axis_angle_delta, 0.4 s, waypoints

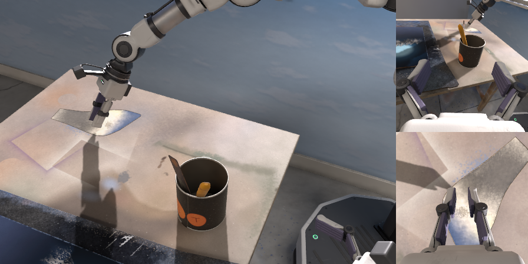R 816 -404 33, 53 7 -85, 13 -99 0, 20. L 587 187 192, 43 -89 -14, -89 -44 6, 96. Camera 832 431 698, -25 -70 -67, -94 34 0

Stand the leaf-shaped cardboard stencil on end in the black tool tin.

right position: 0.1 0.0 -1.3
left position: 0.0 0.0 0.0; rotation: -0.09 -0.99 0.09 0.1
